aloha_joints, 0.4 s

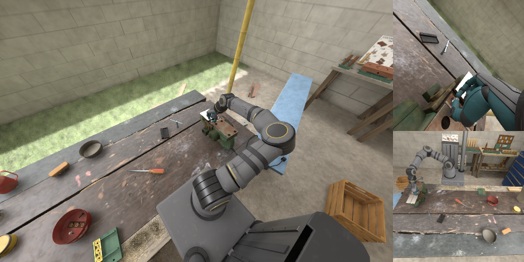R joints 106 64 76 100 -58 47 -16, 386 -320 943, -18 1 -98, 98 0 -18, 2, tips 15 28 90, 15 47 92, 5 36 58. Torso joints 594. Base. Head -38 52. Camera -2 110 1560, 49 -39 -78, -62 -78 0
[1.845, 1.120, 1.331, 1.745, -1.008, 0.829, -0.284, 0.02, 0.015, 0.028, 0.090, 0.015, 0.047, 0.092, 0.005, 0.036, 0.058, 0.594, 0.000, 0.000, 0.000, -0.669, 0.899]

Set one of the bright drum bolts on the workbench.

[1.853, 1.247, 1.394, 1.663, -0.946, 0.949, -0.583, 0.01, 0.015, 0.030, 0.089, 0.016, 0.044, 0.090, 0.005, 0.037, 0.057, 0.593, 0.000, 0.000, 0.000, -0.667, 0.899]
